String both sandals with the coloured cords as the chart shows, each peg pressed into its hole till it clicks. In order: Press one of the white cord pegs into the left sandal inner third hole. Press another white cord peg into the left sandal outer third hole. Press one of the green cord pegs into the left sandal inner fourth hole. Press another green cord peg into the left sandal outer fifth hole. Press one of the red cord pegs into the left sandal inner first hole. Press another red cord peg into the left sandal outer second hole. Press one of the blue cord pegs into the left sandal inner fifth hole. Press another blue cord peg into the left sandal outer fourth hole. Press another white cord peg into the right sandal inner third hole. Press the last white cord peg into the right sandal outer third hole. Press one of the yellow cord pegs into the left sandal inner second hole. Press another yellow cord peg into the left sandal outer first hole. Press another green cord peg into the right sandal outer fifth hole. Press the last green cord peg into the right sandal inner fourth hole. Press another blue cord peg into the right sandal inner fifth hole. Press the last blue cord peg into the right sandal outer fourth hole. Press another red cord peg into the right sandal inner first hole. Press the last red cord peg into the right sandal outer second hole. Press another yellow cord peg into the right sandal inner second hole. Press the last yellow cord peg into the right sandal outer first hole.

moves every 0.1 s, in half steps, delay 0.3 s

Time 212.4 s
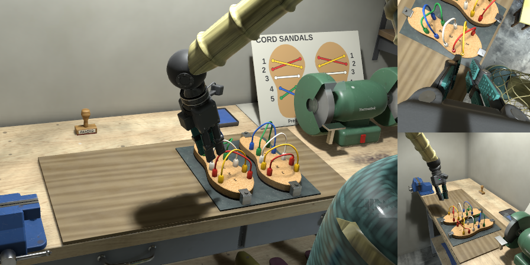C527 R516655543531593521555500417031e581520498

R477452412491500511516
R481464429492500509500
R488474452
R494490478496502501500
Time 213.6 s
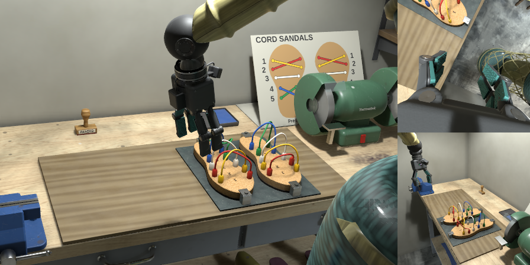C527 R508634514518598512555500416080e594509486

hold
hold
hold
hold
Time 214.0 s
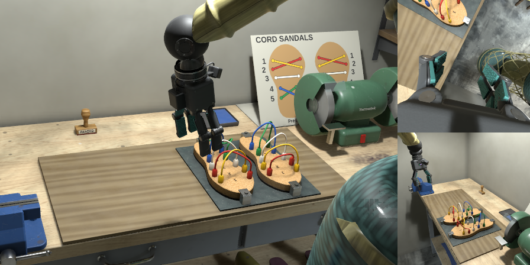C527 R508634514518598512555500416080e594510486

hold
hold
hold
hold
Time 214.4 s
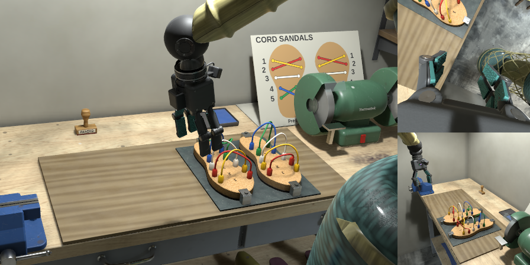C527 R508634514518598512555500416080e594510486

done
